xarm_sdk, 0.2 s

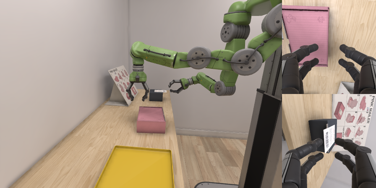R 403 -506 103, 93 1 -37, 37 1 93, 25, tips 18 -21 146, 18 21 147, -18 21 146, -18 -21 146. L 614 -8 157, 0 0 -100, 100 7 0, 45, tips 19 30 146, 18 -31 146, -18 -31 147, -18 31 146. Base. Camera 497 867 418, 11 -96 -26, -99 -12 1
right.set_servo_cartesian([402.8, -505.7, 103.1, 111.7, 0.0, 90.9])
right.set_gripper_position(172)
right.move_thumb(18.5, -20.8, 146.3)
right.move_index(18.4, 20.7, 146.7)
right.move_middle(-18.4, 20.9, 146.3)
right.move_ring(-18.4, -21.0, 146.5)
left.set_servo_cartesian([614.3, -7.7, 156.6, 179.9, 0.0, 94.0])
left.set_gripper_position(303)
left.move_thumb(18.8, 30.0, 146.5)
left.move_index(18.4, -31.0, 146.3)
left.move_middle(-18.4, -31.5, 146.6)
left.move_ring(-18.4, 30.9, 146.5)
base.move(0.0, 0.0, 0.0)

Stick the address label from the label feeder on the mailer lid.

right.set_servo_cartesian([422.9, -506.1, 85.2, 108.5, 0.0, 90.8])
right.set_gripper_position(170)
right.move_middle(-18.4, 20.8, 146.3)
right.move_ring(-18.4, -21.6, 146.1)
left.set_servo_cartesian([614.4, -7.7, 156.4, 179.9, 0.0, 94.0])
left.set_gripper_position(253)
left.move_thumb(18.8, 24.5, 145.4)
left.move_index(18.4, -22.4, 144.8)
left.move_middle(-18.4, -21.9, 145.1)
left.move_ring(-18.4, 21.8, 145.0)
base.move(0.0, 0.2, 0.0)
